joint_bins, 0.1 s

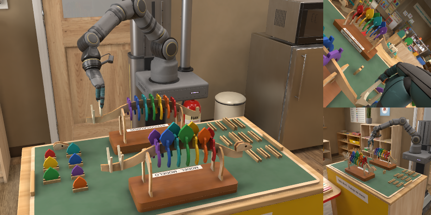R joints 69 36 22 80 23 46 -66, 445 -370 197, 0 0 -100, 100 0 0, 32, tips 12 8 105, 12 69 106, 5 37 56. Torso joints 498. Base. Camera 1583 -530 653, -87 30 -39, 32 95 0

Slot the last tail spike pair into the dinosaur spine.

129 129 129 128 129 128 127 54 128 128 128 128 128 128 128 128 128 128 128 128 128
